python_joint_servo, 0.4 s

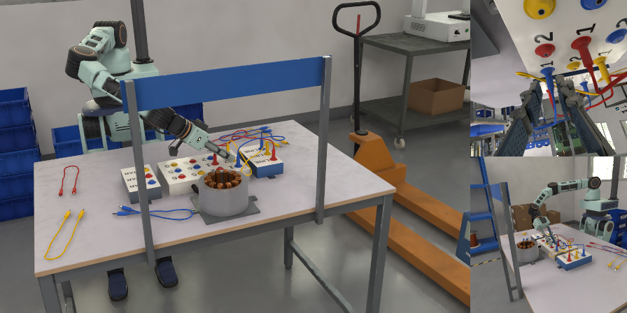R joints 27 92 68 69 -30 52 -86, 604 264 896, -11 76 -65, -99 -14 0, 24. Torso joints 451. Base. Camera 1983 -203 1546, -86 31 -41, 35 94 -3
arm.servo_j([0.476, 1.612, 1.195, 1.199, -0.517, 0.908, -1.503])
arm.gripper.move(0.024)
torso.move(0.451)
base.move(0.000, 0.000, 0.000)

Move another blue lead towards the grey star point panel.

arm.servo_j([0.603, 1.481, 1.236, 1.330, -0.507, 0.949, -1.420])
arm.gripper.move(0.018)
torso.move(0.453)
